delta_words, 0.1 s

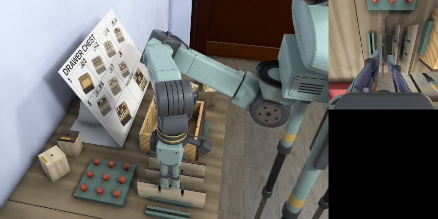R 18 616 466, 0 100 0, 21 0 98, 19. Base. Camera 720, 0 65 76, 100 0 0

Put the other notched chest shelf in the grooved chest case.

R down 15 tipaway 0 B500500500
